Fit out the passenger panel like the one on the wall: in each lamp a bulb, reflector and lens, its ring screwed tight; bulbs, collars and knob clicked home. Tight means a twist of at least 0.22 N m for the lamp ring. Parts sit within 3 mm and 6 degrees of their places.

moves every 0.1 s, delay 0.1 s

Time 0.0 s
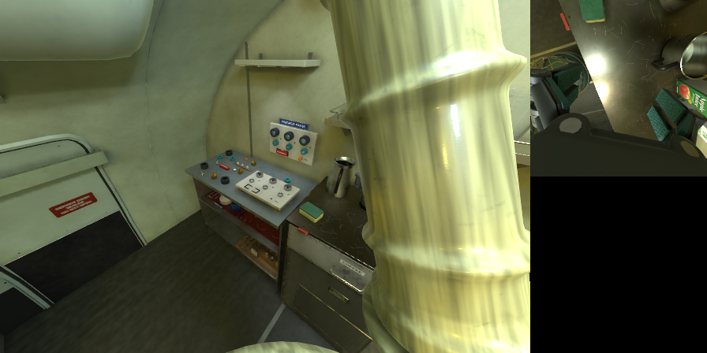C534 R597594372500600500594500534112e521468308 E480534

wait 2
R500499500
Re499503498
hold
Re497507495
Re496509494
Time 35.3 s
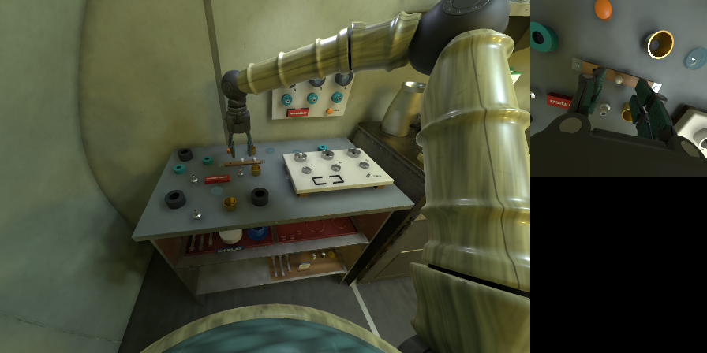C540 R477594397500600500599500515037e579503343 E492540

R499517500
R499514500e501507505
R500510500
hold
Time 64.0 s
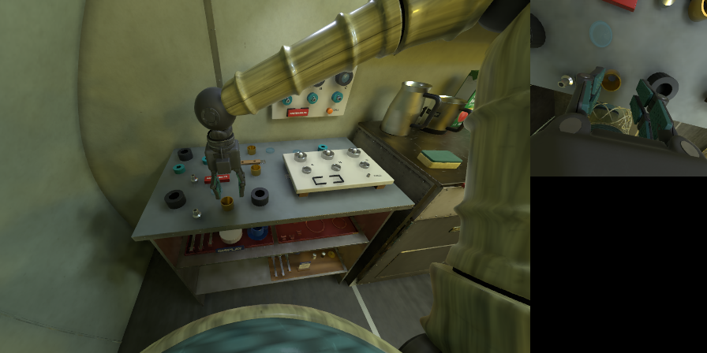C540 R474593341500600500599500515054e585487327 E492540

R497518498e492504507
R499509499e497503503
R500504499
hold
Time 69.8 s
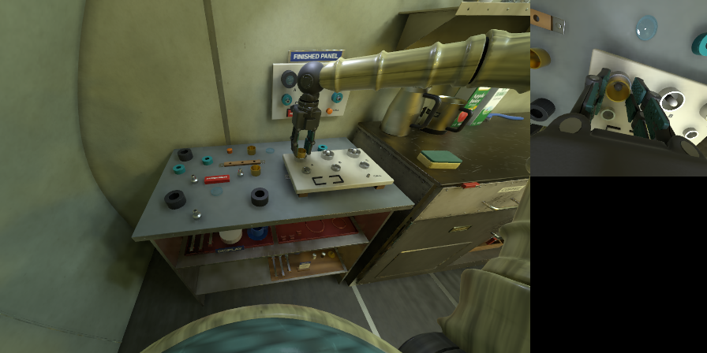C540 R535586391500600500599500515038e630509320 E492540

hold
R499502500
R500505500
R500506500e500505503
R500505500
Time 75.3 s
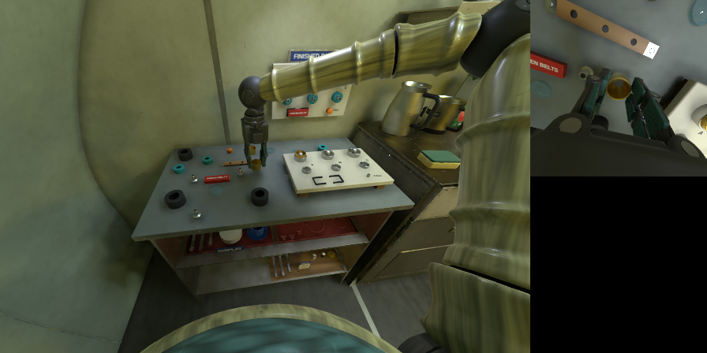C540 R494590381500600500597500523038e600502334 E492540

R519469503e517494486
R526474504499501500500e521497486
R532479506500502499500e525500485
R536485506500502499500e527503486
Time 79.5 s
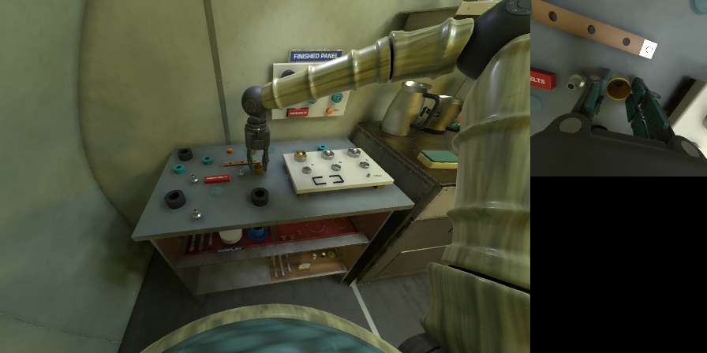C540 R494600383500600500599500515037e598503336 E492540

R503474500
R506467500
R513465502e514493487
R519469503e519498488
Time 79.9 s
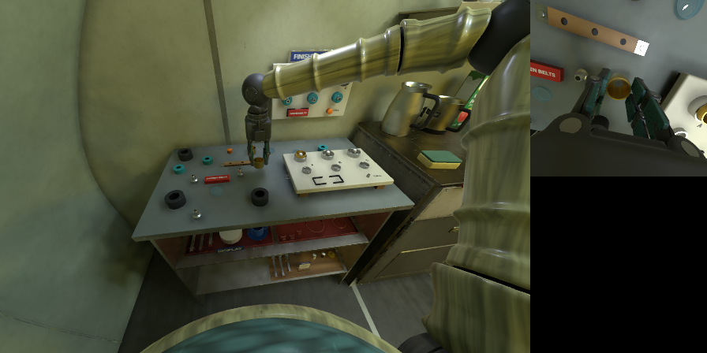C540 R496590383500600500599500515037e601500333 E492540

R525474504
R530478504
R536483505
R542489507e532508486
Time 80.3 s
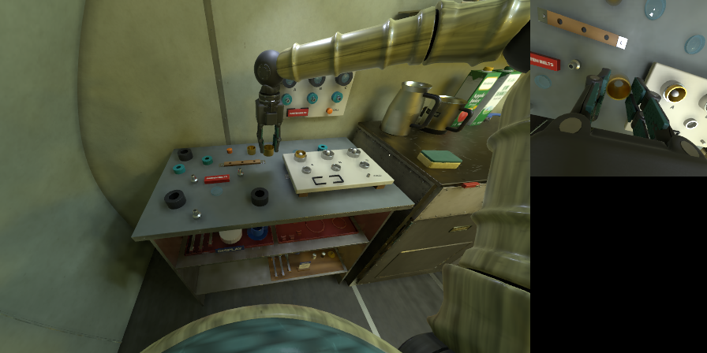C540 R506578385500600500599500515037e610499327 E492540

R547494508499500500500e536514486
R551498508e537514483
R553501508e536515482
R553504508e535517483
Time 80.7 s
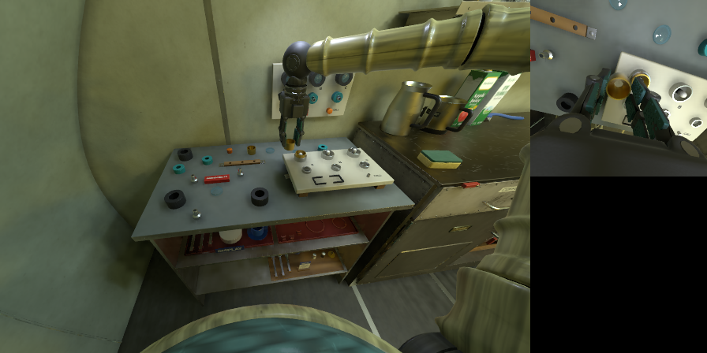C540 R526575388499600499599501515037e625504320 E492540

R553507509e533518483
R552508508e531518483
R546508507e527517485
R539507506e521515488
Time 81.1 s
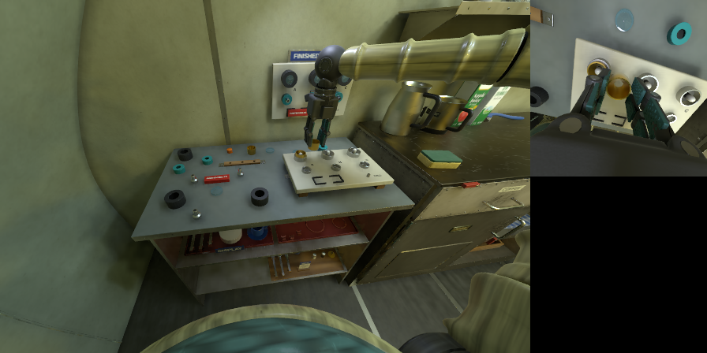C540 R551578392499600499599501515037e643514311 E492540

R527505505
R517502503
R507500501
hold
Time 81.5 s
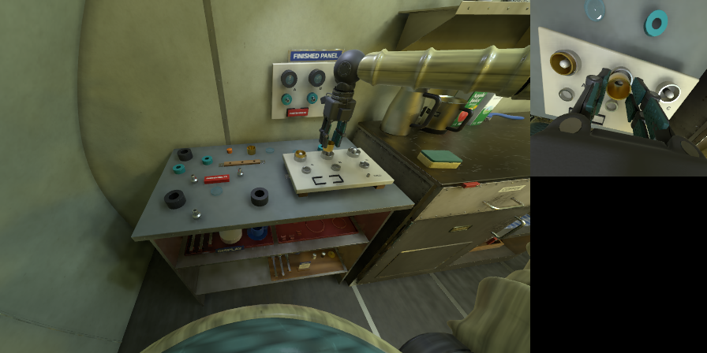C540 R562580394499600499599501515037e647517308 E492540

hold
hold
hold
hold
R500505500
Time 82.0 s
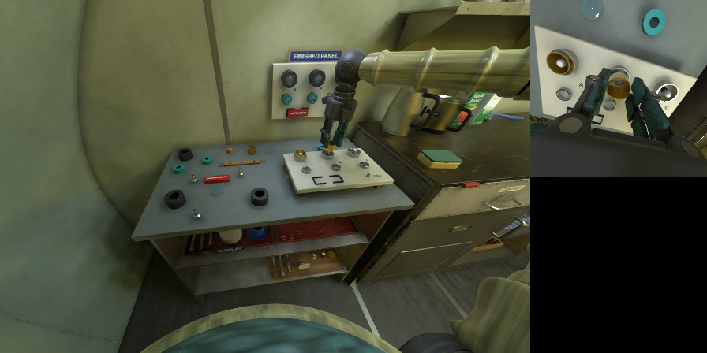C540 R562580394500600499599500515037e647517308 E492540

R500510499
R500511499
R499508500
R499506500
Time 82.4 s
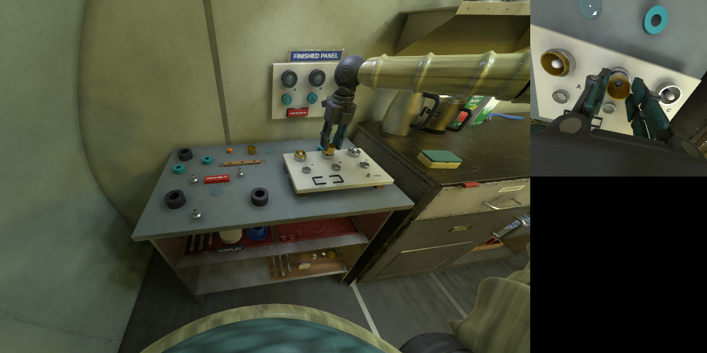C540 R562583393500600499599500515037e647518309 E492540

R499506499
hold
hold
R499499500
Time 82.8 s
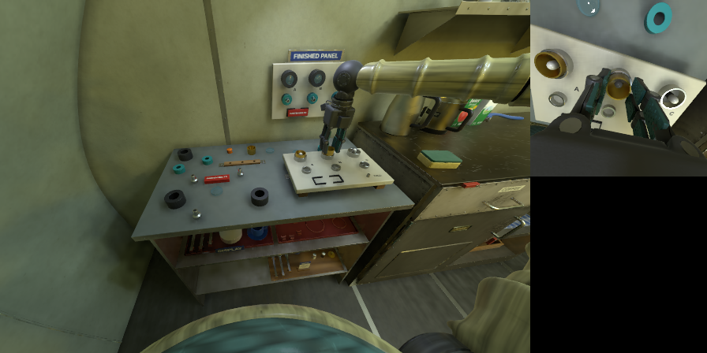C540 R562586393500600499599500515037e647518309 E492540

hold
hold
R500502500
R500505500
R499506500e502505502
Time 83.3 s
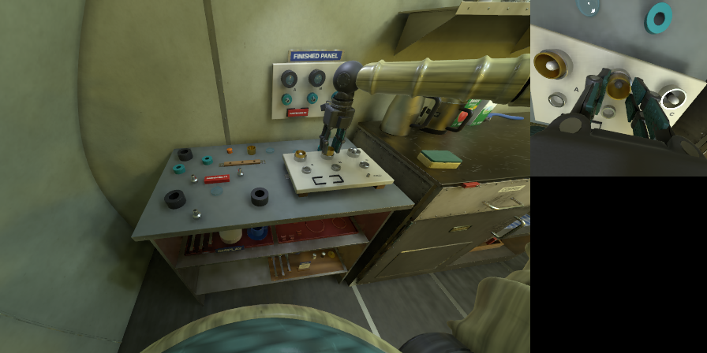C540 R562586394500600499599500515037e647518309 E492540

R499505500
R499506500
R500506500500500500515
hold
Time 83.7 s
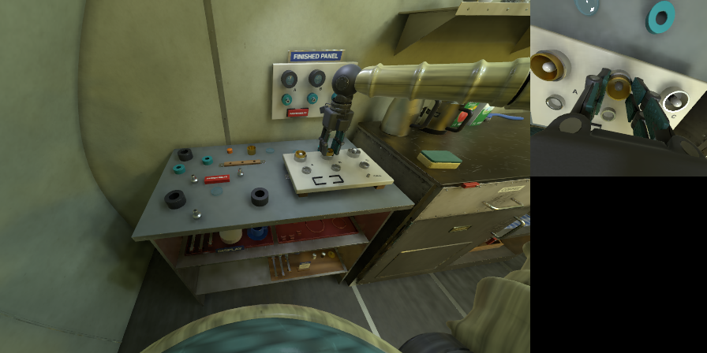C540 R562589394500600499599500515038e648520310 E492540

hold
hold
hold
hold
R499492500
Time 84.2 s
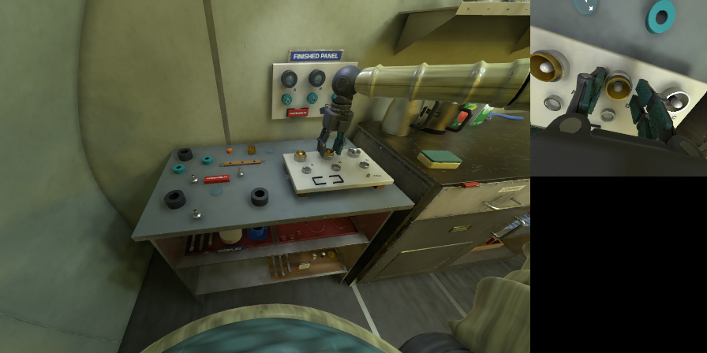C540 R562589394500600499599500515053e648520310 E492540

R498485500500500500518
R492481501
R484482503
R473486506e481488513
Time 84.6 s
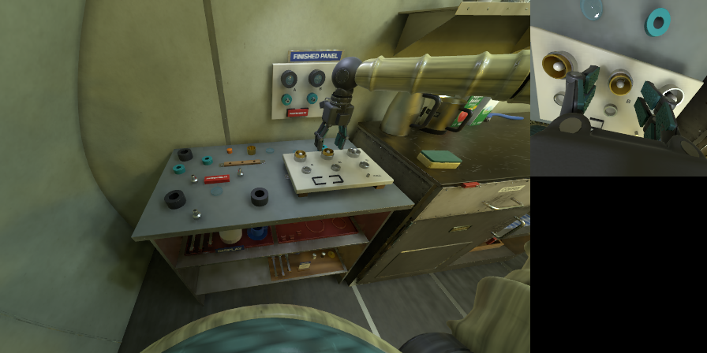C540 R560583394500600500599500515071e646518310 E492540

R464491509e475488519
R456497511e468487523
R451501512e463487526
R449505513e462489526
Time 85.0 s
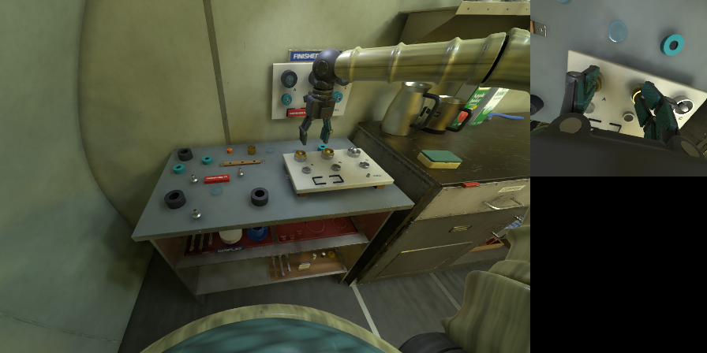C540 R544580398501600499599500515071e635512317 E492540

R449507513e461492526
R450509513e461495525
R450510513e460496525
R450510512e459498524
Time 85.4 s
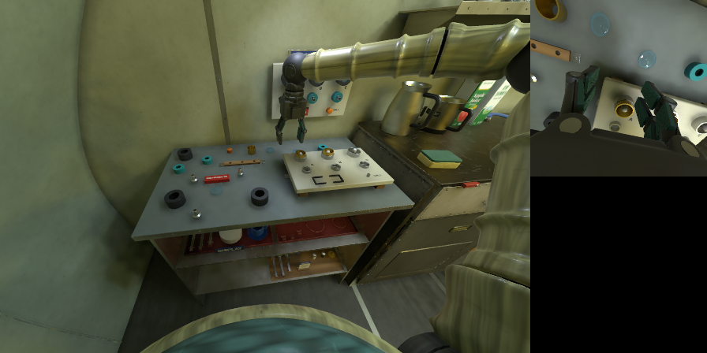C540 R522583404501600499599499515071e618508329 E492540

R450511512e459500523
R451512512e458503522
R452512512e459504520
R457511511e463505517
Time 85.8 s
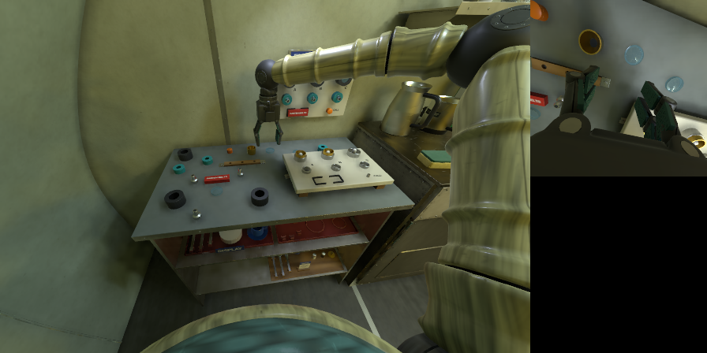C540 R501588409501600499599499515070e599507339 E492540

R464509510e469504514
R475506507e478503509
R484503504e487502505
R493501501
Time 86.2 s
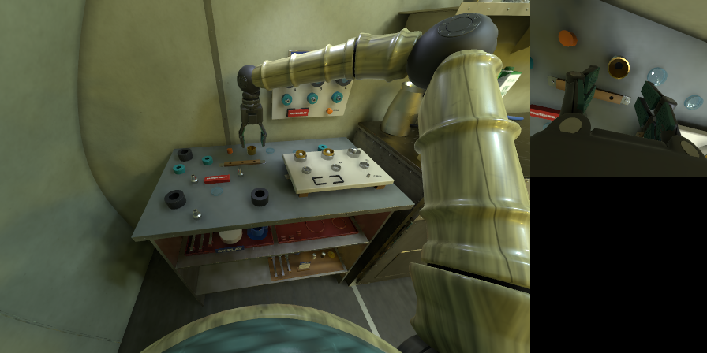C540 R487592413501600499599500515071e585509346 E492540

R498500501
hold
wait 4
R501499500
hold
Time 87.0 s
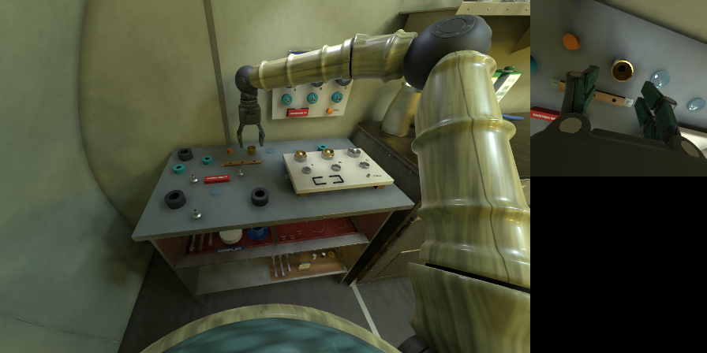C540 R486592413500600499599500515071e583510346 E492540

hold
hold
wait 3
R499503504500500500484
R498507509
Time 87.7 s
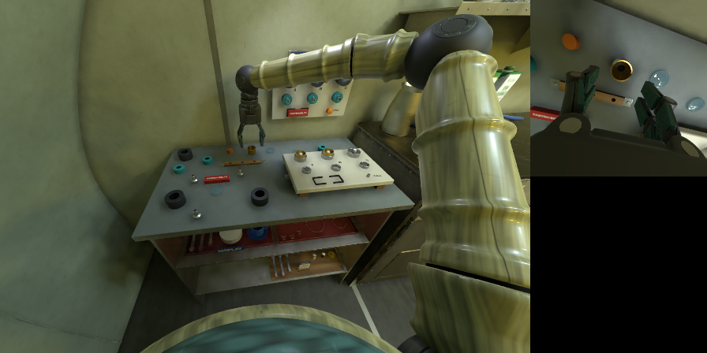C540 R486592413500600499599500515071e584510346 E492540

R498513512
R498517510
R499516506
R499512502
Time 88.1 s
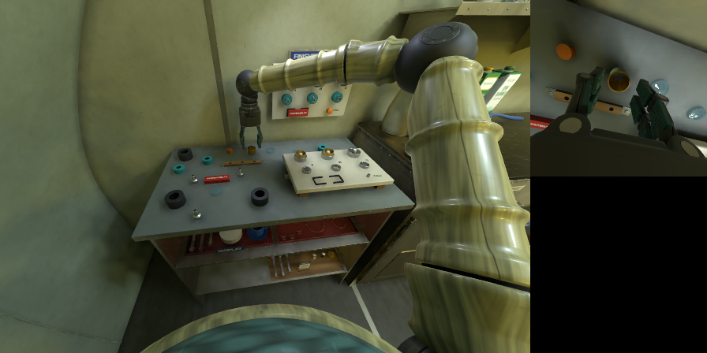C540 R486598418500600499599500515055e580513349 E492540

R500506500e502505502
R500502499
hold
hold
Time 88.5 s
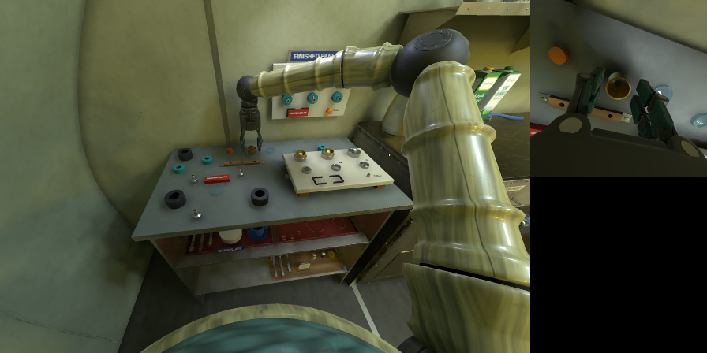C540 R486600418500600499599500515055e581514350 E492540

R499500500500500500480
hold
hold
hold
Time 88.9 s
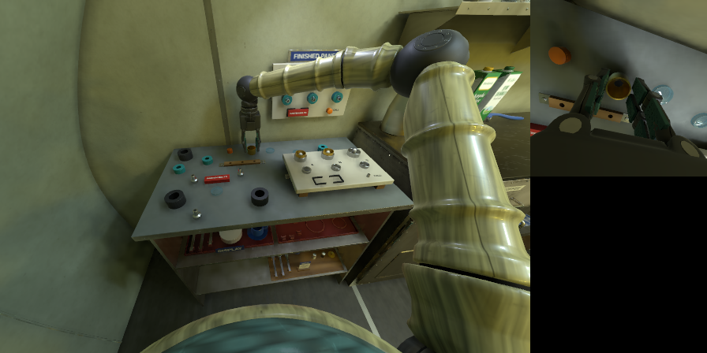C540 R486600418500600499599500515037e581515350 E492540

hold
R500500500500500500497
R500500500500500500497
R500500500500500500497
R500500499500500500497
R500500499500500500497
R500500500500500500497
R500500500500500500497
R500500500500500500497
R500500500500500500497
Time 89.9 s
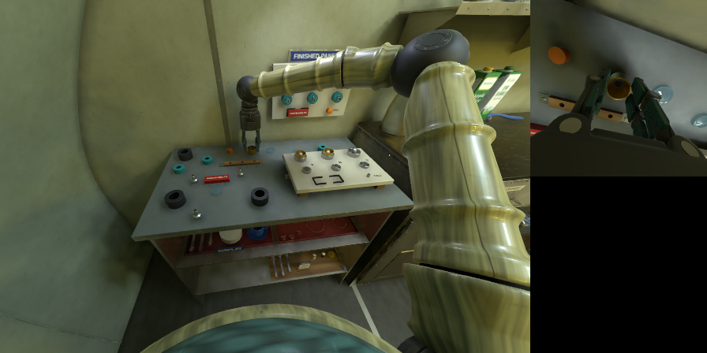C540 R486600418500600499599500515037e581515350 E492540

R500499500500500500497
R500492499500500500497
R500484498500500500497
R503475494501500500497
R506471491500500500497e510488490
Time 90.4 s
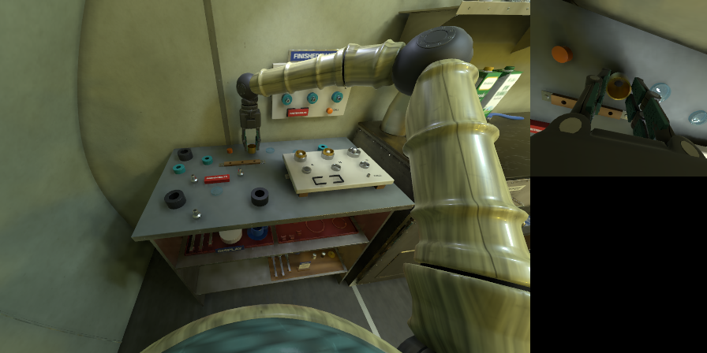C540 R486596417500600499599500515037e582511347 E492540

R511470491500500500497e513489490
R514472493500500500497e515489489
R518475496500500500497e516491490
R521478500500499500497e516494491
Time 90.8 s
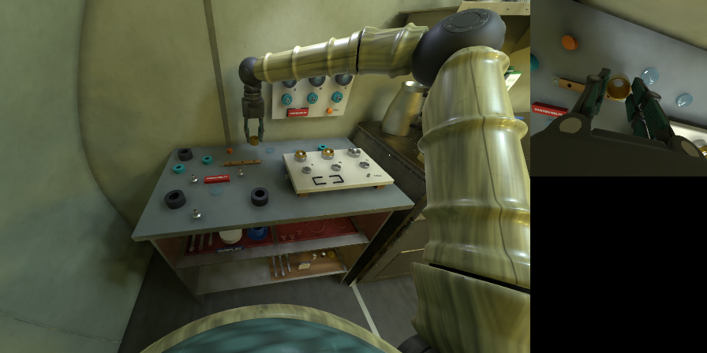C540 R490585414500600500599500515037e586508344 E492540

R524482503499500500497e517496491
R526485502499500500497e518497491
R530486498500500499497e523497489
R535488494500500499497e529498486
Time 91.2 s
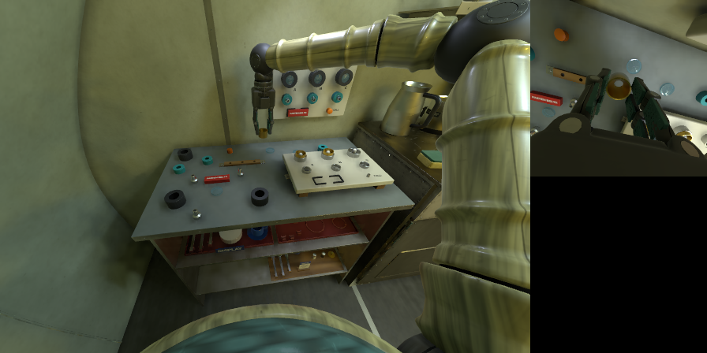C540 R500577415500600499599501515037e594506340 E492540

R542491492500500500497e535500483
R549493490500500500497e540501480
R553496489500500500497e543504478
R553498490500500500497e542507478
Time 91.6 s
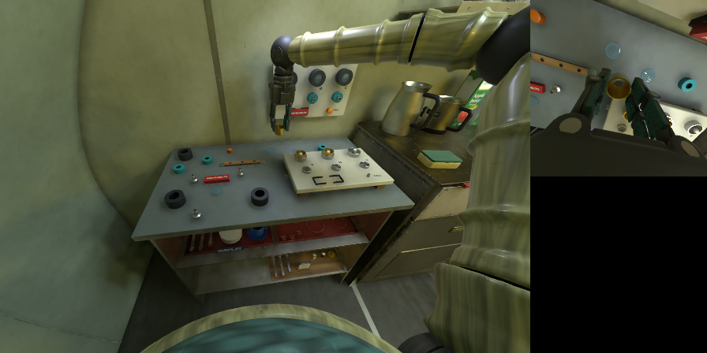C540 R521572411500600500599500515037e614506330 E492540

R553502490500500499497e541509478
R553503489500500499497e540511477
R553505489e539513477
R553506490e538515476
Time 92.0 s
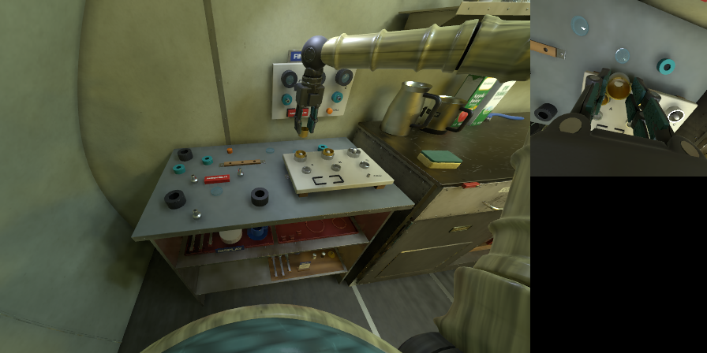C540 R541573407500600500599500515037e628509323 E492540

R553507490e536516476
R553508489e535518475
R553507489e534520475
R552508490e532521475
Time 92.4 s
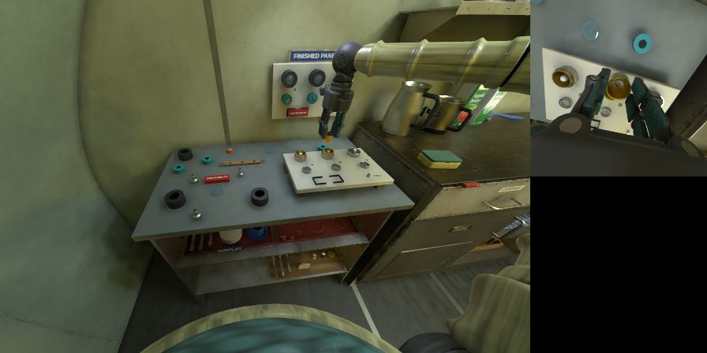C540 R564576402500600500599500515037e644516312 E492540

R546507491e527519478
R538506492e522517481
R527503494
R517502496499500499497
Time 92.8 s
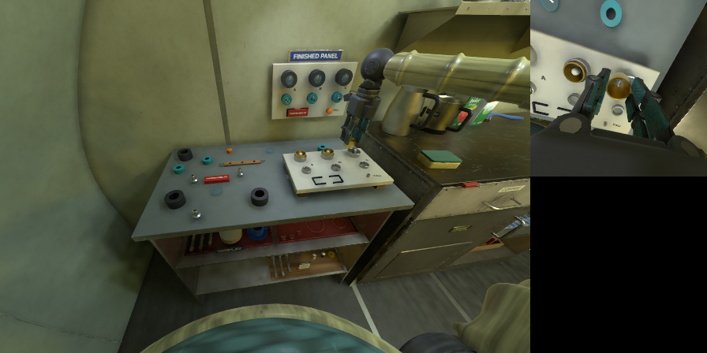C540 R586580398500600500599500515037e658527300 E492540

R507501498499500499497
R501500500500500500497
R499499500500500500497
R500499500500500500497
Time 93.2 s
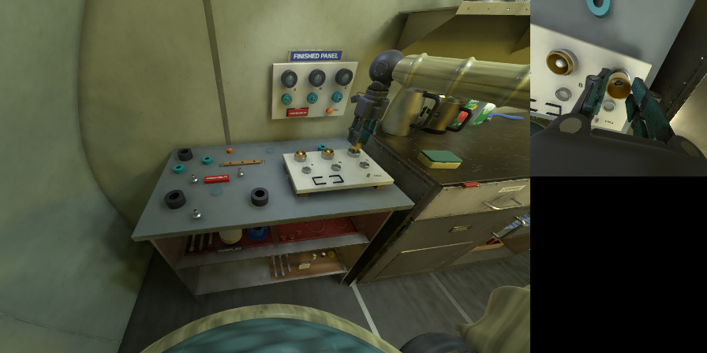C540 R589580398500600500599500515037e659527299 E492540

R499499500500500499497
R499499500500500499497
R499499499500500500497
R499500499500500500497
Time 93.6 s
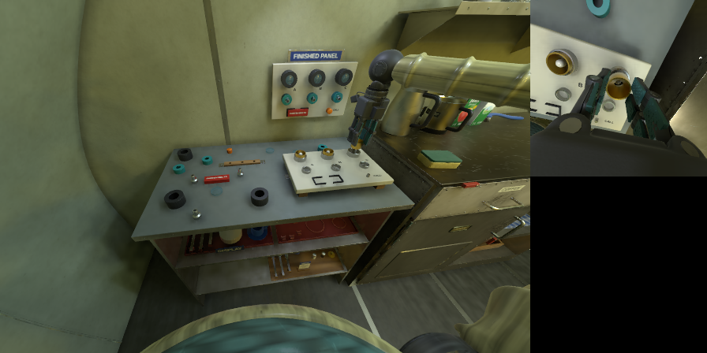C540 R589580398500600500599500515037e659527299 E492540

R500500500500500500497
R499499500500500500497
R499499500500500500497
R499499500500500500497
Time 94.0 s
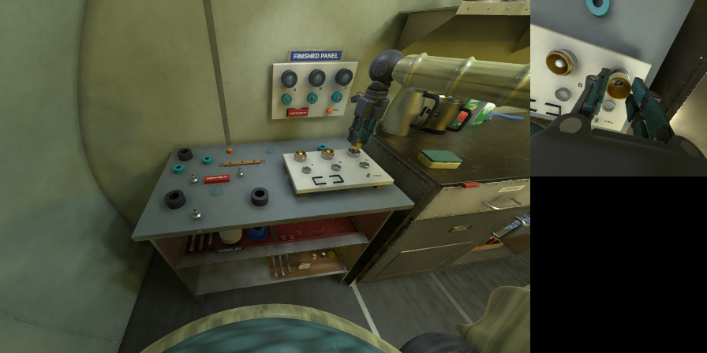C540 R589580398500600500599500515037e659527299 E492540

R498499500500500500497
R498499500500500500497
R499499499500500500497
R500500500500500500497
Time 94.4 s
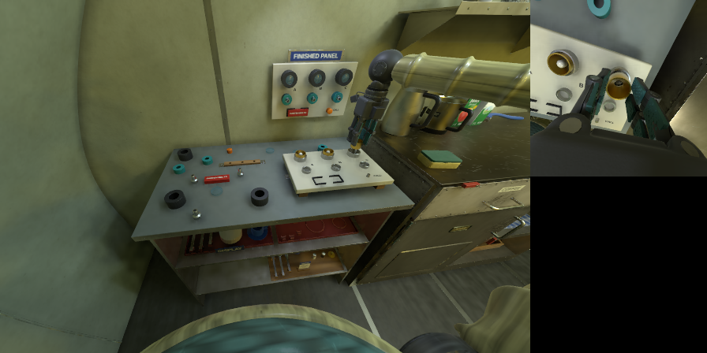C540 R589580398500600500599500515037e658527300 E492540

R500500500500500500497
R499499500500500500497
R499499499500500500497
R499499499500500500497
R499500500500500500497
R499499500501500500497
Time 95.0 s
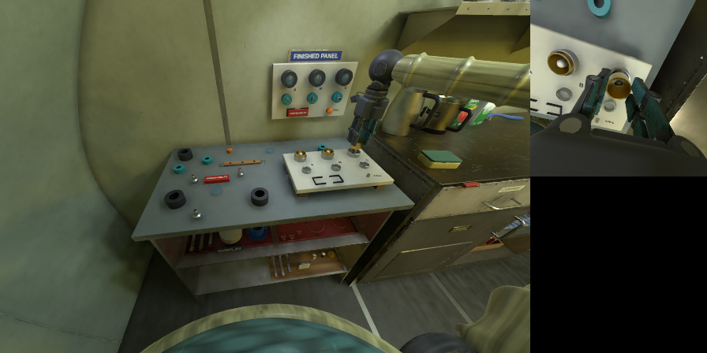C540 R589580398500600499599500515037e658527300 E492540

R500499500500500500497
R500499499500500500497
R499500500500500500497
R499500500500500500497
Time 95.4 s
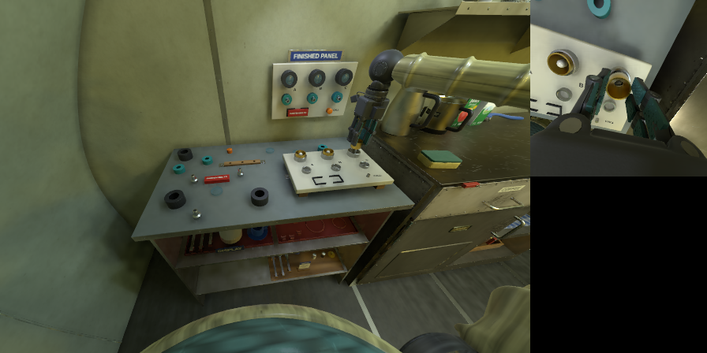C540 R589580398500600500599500515037e658527299 E492540

R499499500500500500497
R499499499500500500497
R500499499500500500497
R500499500500500500497
R499499500500500500497
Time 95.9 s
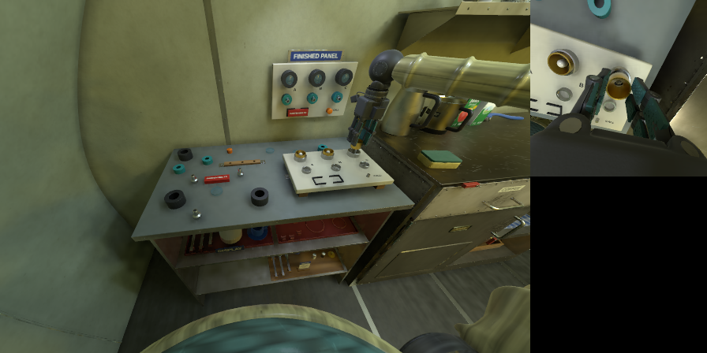C540 R589580398500600500599500515037e658527299 E492540

R499500500500500500497
R499500500500500499497
R500499500500500499497
R499502499500500500497
R499507498500500500497
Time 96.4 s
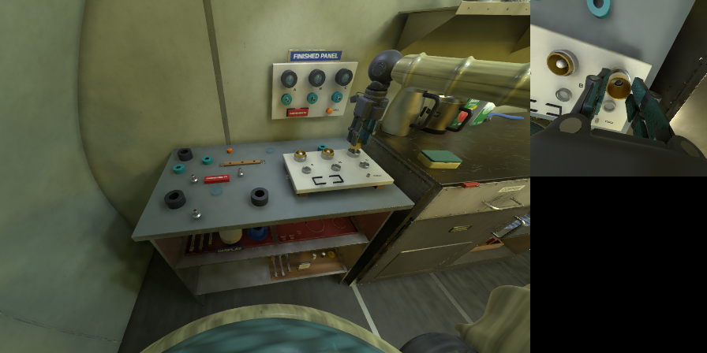C540 R589580398500600499599500515037e658526300 E492540

R499510498500500500497
R499509499500500500497
R500508499501500500497
R500507499501500500497
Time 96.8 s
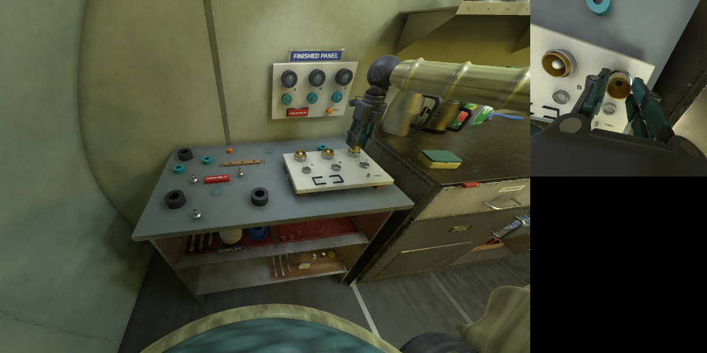C540 R589584397500600500599500515037e659528299 E492540

R500504500500500500497e502505501
R499502500500500500497
R499500500500500500497
R499499499500500500497
